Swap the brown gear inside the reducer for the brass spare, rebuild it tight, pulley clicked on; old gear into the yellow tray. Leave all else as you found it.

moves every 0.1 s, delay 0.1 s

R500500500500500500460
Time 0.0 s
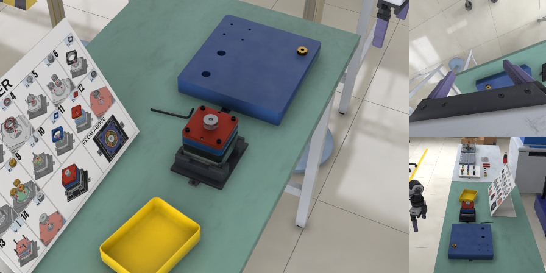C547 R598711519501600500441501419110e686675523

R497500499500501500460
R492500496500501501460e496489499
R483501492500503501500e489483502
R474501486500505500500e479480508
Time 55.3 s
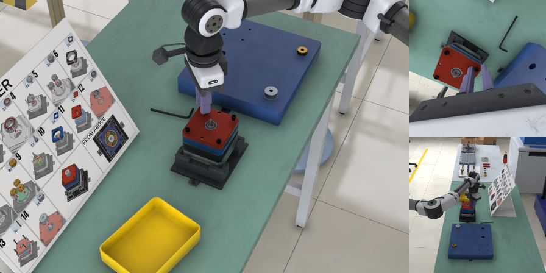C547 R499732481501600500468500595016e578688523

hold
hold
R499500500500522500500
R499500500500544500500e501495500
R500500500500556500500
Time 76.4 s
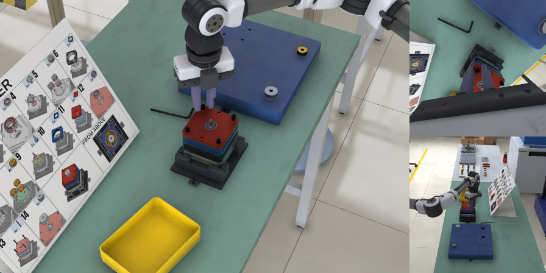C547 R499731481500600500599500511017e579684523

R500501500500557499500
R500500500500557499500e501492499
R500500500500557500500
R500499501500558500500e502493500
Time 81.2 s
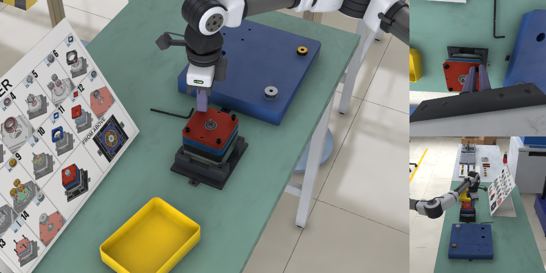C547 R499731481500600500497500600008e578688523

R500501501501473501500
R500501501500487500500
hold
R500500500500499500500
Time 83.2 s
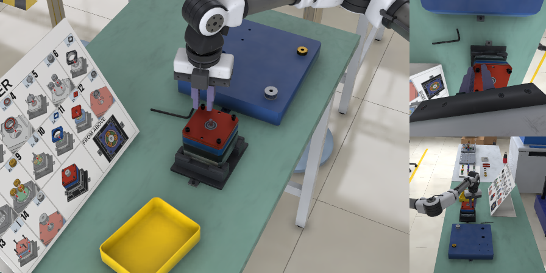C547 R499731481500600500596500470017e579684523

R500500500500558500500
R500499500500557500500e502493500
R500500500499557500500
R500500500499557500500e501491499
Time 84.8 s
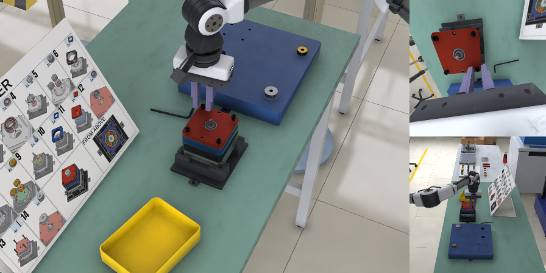C547 R499731481500600500409500542017e581671521

R500500500500524500500
R501501500500491500500
R500500500500463500500e499507502
R500500500500448500500
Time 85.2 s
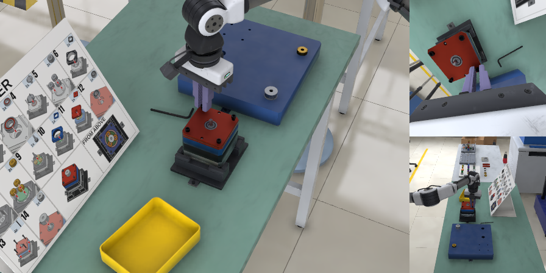C547 R499731481500600500416500555009e581669521

R500500500500445500500e499509502
R500500500500445500500
R500500500500445500500e499509502
R501500500500445500500
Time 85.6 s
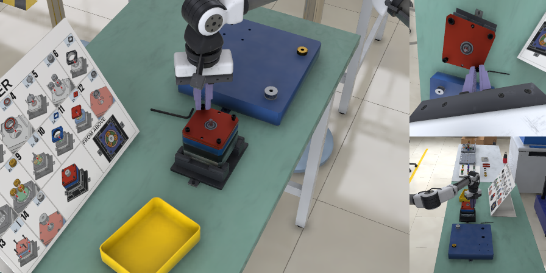C547 R498731481500600500404500471008e580674522

R501500500500445500500e499508502
R501500500500445500500
R501500500500445500500e499507501
R501500500500445500500
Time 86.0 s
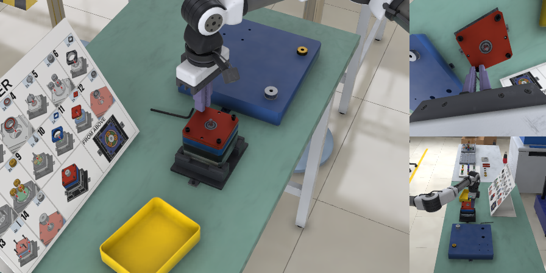C547 R498731481500600500453500411008e579678522

R501500501500445500500e500505501
R501501501500445500500
R501501501501445501500
R501501501501445500500e500506501
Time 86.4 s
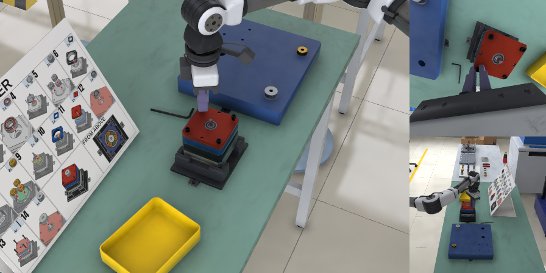C547 R498731481500600500530500405008e579681523

R501501501501445500500
R501501501501445500500e499503500
R501501501500445500500
R501501501501445500500e501503501
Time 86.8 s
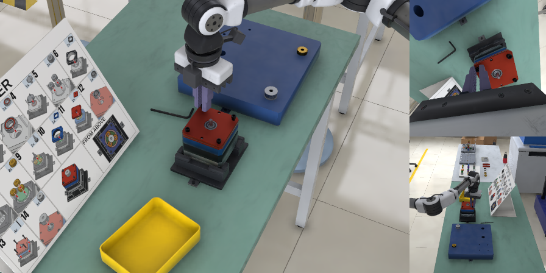C547 R498731481500600500589500454008e579683523

R501501501501445500500
R501500501501445500500
R501500501500445500500e501503501
R500499501500445500500
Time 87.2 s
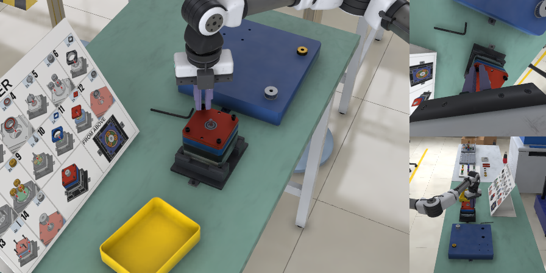C547 R499731481500600500598500521008e578685523

R500499501501448500500
R500499501500460500500e500501500
R501499501500473501500
R500499501500487501500
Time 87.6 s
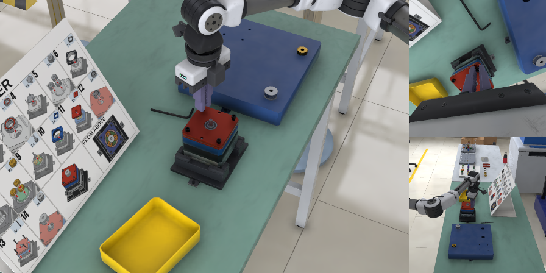C547 R499730481500600499565500576008e578686523

hold
hold
R500501500500500500510
R500502501500500500508
hold
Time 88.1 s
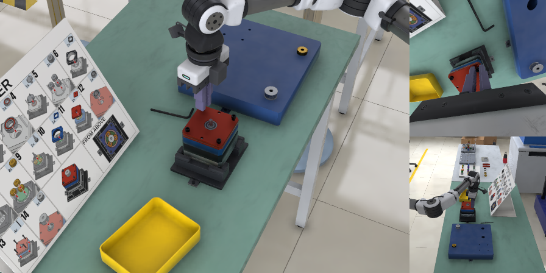C547 R499730481500600499559501581008e578686523

R500501501501501500500
R500499500501507500500
R500498499500515500500
R500495499499529500500
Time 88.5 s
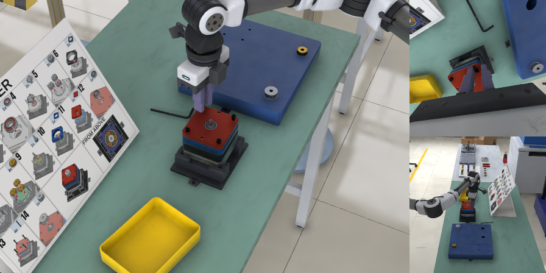C547 R499731481500600500562500579016e578686523

R500492500500542499500e501491499
R500489499500551499500e500488498
R499487496500555500500e499487497
R497487493500556500500e497488495
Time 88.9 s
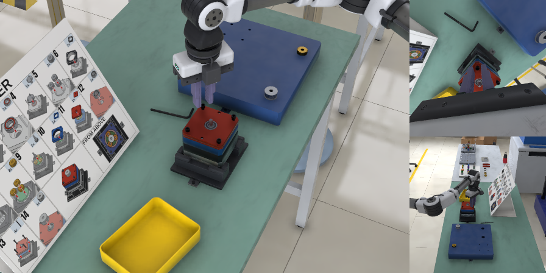C547 R499727481500600500597500526016e578682522

R495488491500557500500e494486492
R494491488499557499500e491489490
R492493485499557499500e491490489
R491496483500556500500e489492488
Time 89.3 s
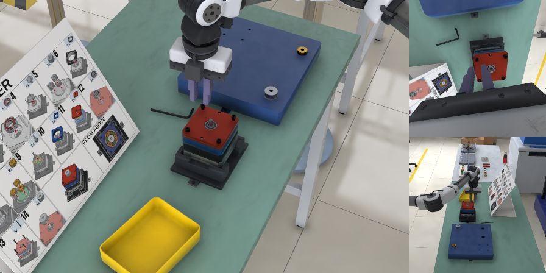C547 R497723477500600500590500456016e576678520

R491499482500556500500e490492488
R492502483500556500500e491493489
R493504486500557499500e491494489
R494506489500557500500e494495492
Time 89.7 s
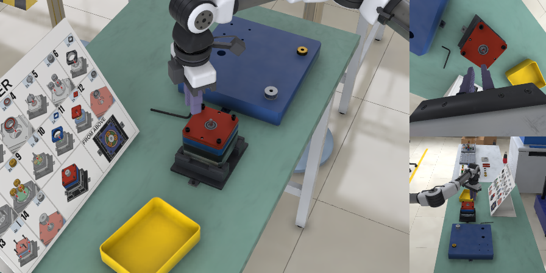C547 R493722470500600500521500402016e571674514

R495509490499557500500e496496494
R497511493499556500500e497497496
R497511495500556500500e498497497
R498511497500556500500e499497498
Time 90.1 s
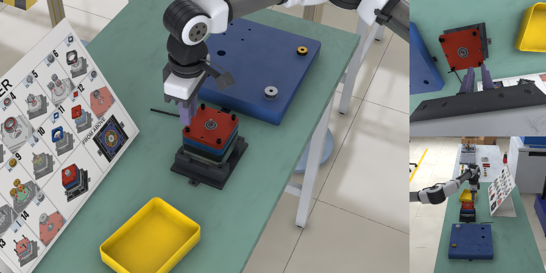C547 R491726466500600500444500417016e569673512

R499509498500557500500e501496499
R500508500499557500500e501495499
R500506500499556500500e501494499
R500506500500554500500e501493498
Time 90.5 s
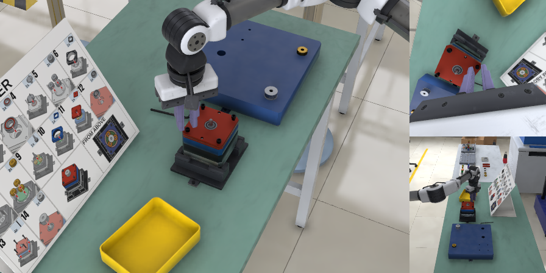C547 R491730465500600500403500474016e569671511

R500504500500549500500e501492498
R500503499500537500500e501494498
R500502500500524500483
R500501500500512500500
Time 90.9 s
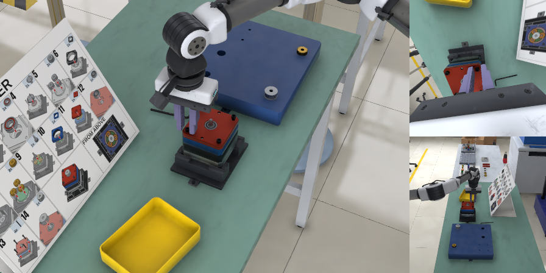C547 R491732465500600500410500544016e570668510

hold
hold
hold
hold
R500499501500478500500
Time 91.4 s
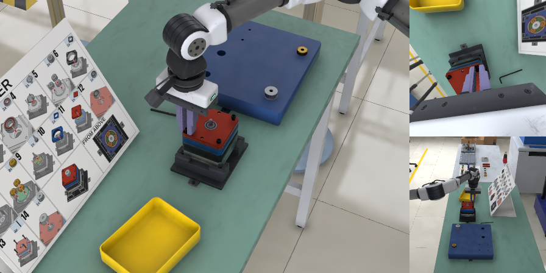C547 R491732465500600500413500550008e570668510

R500499501500456500500e499508503
R500499501500446500500
R500499501500445500500e499508502
R500499501500445500500
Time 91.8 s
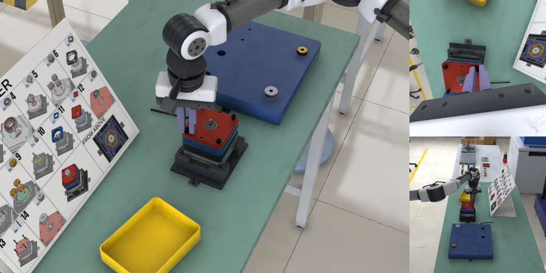C547 R491732465500600500400500503008e569671511

R500499501500445501500e499507502
R500500501500445501500
R500500501500445501500e499507502
R500500501501446500500
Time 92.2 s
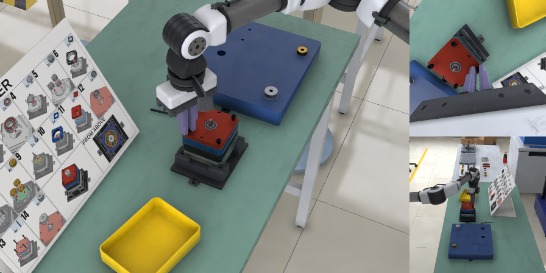C547 R491732465500600500427500431008e569675512

R500500501501446500500e500505501
R500500501500445501500
R500500501500445501500e499506501
R500500501501445500500
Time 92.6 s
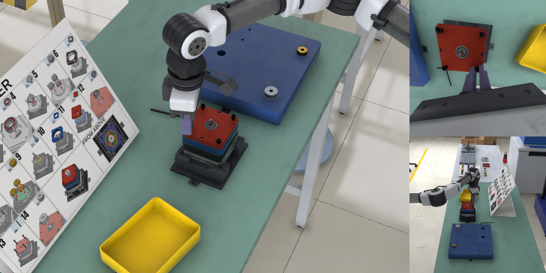C547 R491732465500600500497500400008e569678513

R500500501501445500500e499505500
R500500501501445501500
R500500501500445501500e500504501
R500500501500445500500
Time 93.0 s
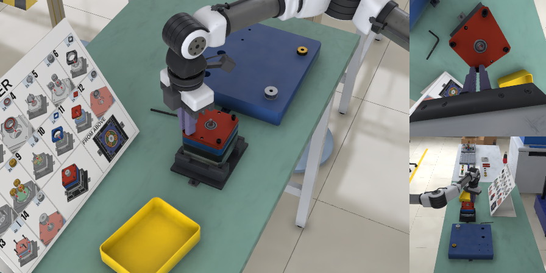C547 R491732465500600500576500434008e568681513

R500500501501446500500e498504499
R500500501501446501500
R500500501500445501500e500503501
R500500501500445501500
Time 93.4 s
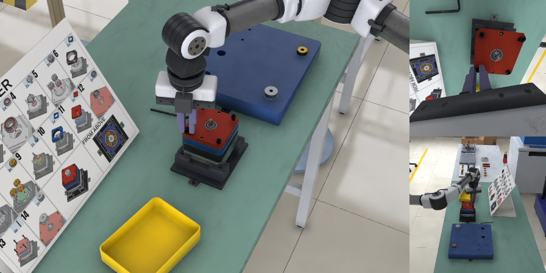C547 R491732465500600500600500497008e568683513

R500500501501445501500e501502501
R500500501501445501500
R500500501500445500500e500502500
R500500501500445500500
